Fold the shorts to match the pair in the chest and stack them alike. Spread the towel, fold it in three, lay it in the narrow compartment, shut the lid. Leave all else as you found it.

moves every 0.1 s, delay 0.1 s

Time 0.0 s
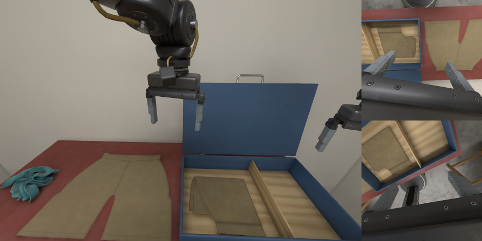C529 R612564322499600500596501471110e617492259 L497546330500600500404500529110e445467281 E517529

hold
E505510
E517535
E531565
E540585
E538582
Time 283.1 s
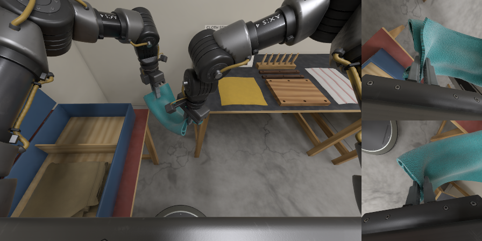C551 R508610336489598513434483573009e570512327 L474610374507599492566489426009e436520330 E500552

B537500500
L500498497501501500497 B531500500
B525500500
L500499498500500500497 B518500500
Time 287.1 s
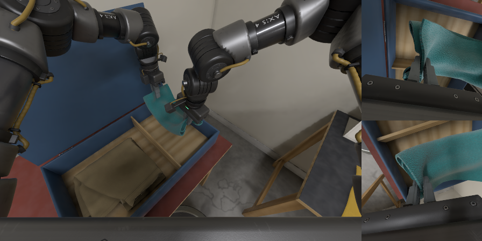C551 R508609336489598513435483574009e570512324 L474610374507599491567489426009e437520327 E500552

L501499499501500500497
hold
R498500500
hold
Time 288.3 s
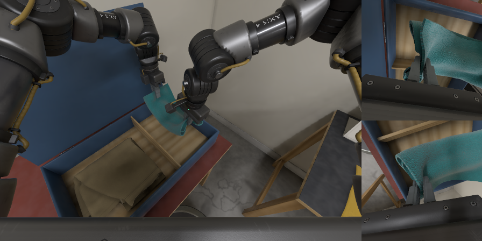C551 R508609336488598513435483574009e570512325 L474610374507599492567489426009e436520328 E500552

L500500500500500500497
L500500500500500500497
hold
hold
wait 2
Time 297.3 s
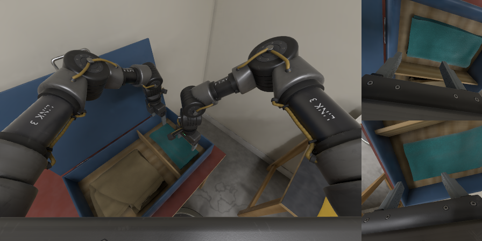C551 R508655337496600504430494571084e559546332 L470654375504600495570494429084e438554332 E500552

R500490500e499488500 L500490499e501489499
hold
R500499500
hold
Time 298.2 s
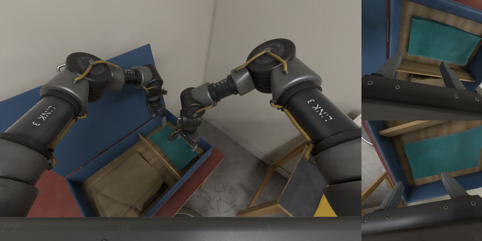C551 R508656337496600504429494571084e558547332 L470656375504600495570494429084e438555332 E500552

B483499532
R499498497 L499498497 B476499550
R497498497500500500500 L496497497 B469498563
R496499497 L496498497 B464497576
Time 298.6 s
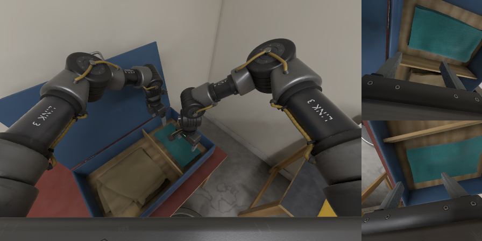C552 R508656337496600504430494571084e555547331 L470656374504600495570494429084e435555328 E500552

B460496586
B456495590
R500499499 L500499499 B453494591
B451494592
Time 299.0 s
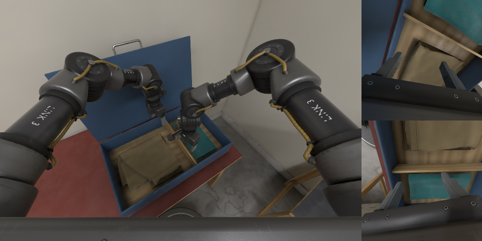C552 R508656337496600504430495571084e555548331 L470656375504600495570493429084e435555327 E500552

B452494590
B454494585
B456494580
B459495570
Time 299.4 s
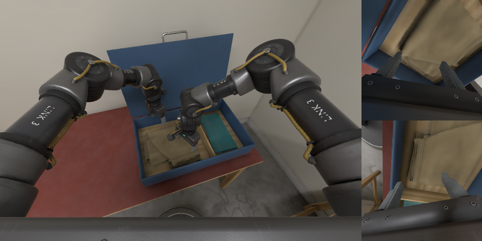C551 R508656337496600504430494571084e556548332 L470656375504600495570494429084e435555329 E500552

B463495560
B470496548
R502500500 L503500500 B477497537
R503500502 B483497524
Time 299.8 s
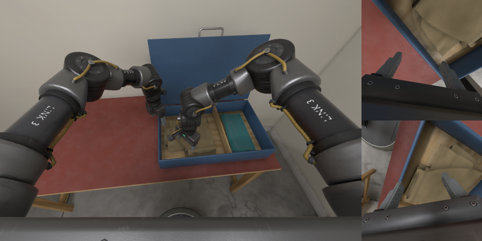C551 R508656338496600504430494571084e557548333 L470656375504600495570494429084e437555331 E500552

B491497512
R503501503 L503501503
hold
R501501501
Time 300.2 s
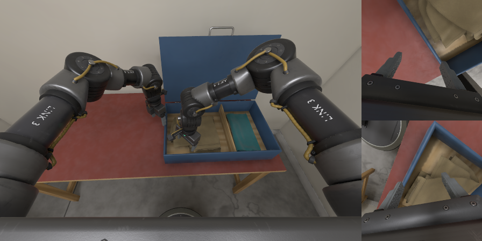C551 R508656337496600504430494571084e559548333 L470656375504600495570494429084e438555333 E500552

hold
hold
hold
hold
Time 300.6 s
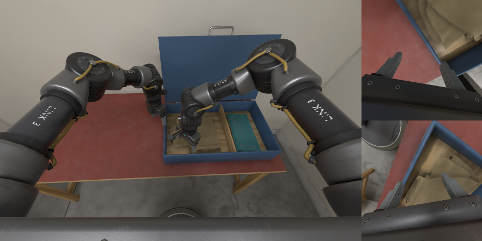C551 R508656337496600504430494571084e559548332 L471656375504600495570494429084e439555332 E500552

hold
hold
R504492509502501502497 L497499496500498500500 B500500500
R508484518505502504500 L493497490500497500500
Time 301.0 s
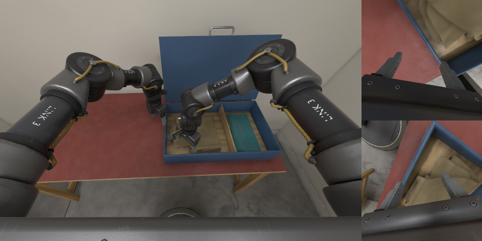C551 R508656337496600504430494571084e559547332 L470656375504600495571494429084e438555332 E500552

R514474529508503506500 L489494485500495500500
R518469534510503508493 L488493482500494501500
R520466538510504509500 L487493481501493501500
R521465540511504509496e543477494 L487494480500493501500
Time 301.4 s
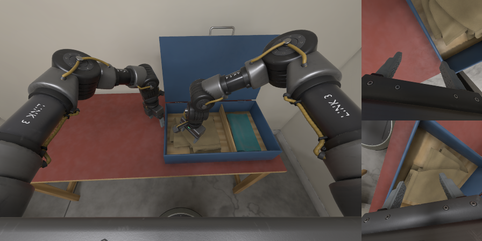C551 R513647348488598514433481572074e573540332 L467654370504600496575494434084e428552332 E500552

R521465540511504509500e539480493 L486493480500493500500
R520465539511504509497e539482491 L485493480500493500500
R519465539510504509500 L485493480500492500500
R520465540511504509496 L486494480500492501500
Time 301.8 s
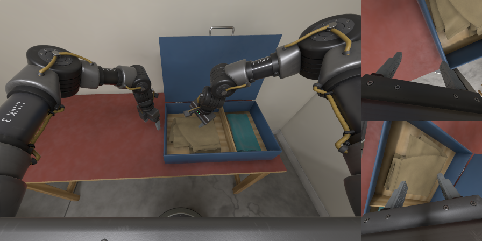C551 R521634363478593528440464572067e588533329 L461652362504600497581495441084e417550330 E500552

R520464540511504509500 L487493481500493501500
R521465539511504509496 L487494480500493501500
R521465539510504509500 L486494480500493501500
R520465539511504508496e526493488 L485494480500493501500
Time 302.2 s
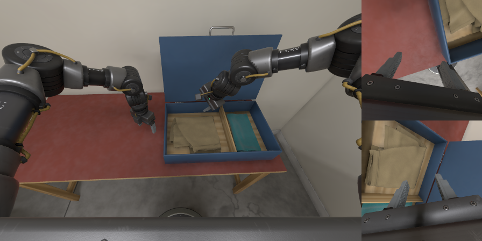C551 R528620378469585542449448568059e600531324 L456649355503600498586496450084e409548328 E500552

R520464539511504508500e524494488 L485493481500493500500
R520464538511504509496e522496489 L486493480500493500500
R521463539511504509500 L486494480500493501500
R521464539511504509496 L486494480500493501500
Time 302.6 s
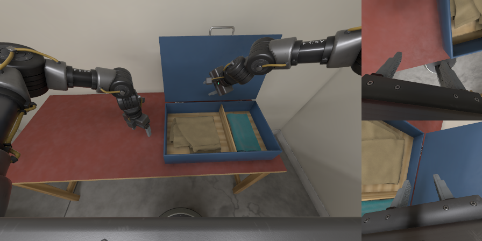C551 R536607392463575555459434563051e609529320 L451647348503600498591497458084e401546326 E500552

R521464539511504509500 L486494480500493501500
R521464540511504509497 L486493480500493500500
R520464539511504509500 L486493480500493500500
R521463538511504509496 L486493481500493501500
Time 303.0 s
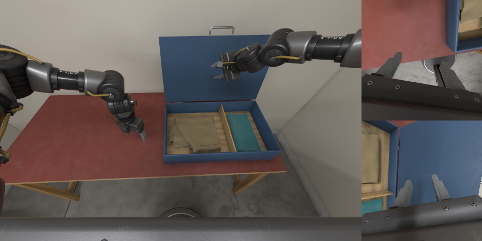C551 R544594407458562566470422554044e614531317 L446645340502600499594498466084e394545322 E500552

R521462538511504509500e505503498 L485494480500493501500
R522463538511504509496e502504500 L486494480500493501500
R522464538511504509500e499505502 L486494480500493501500
R521463538511504509496 L486494481500493501500
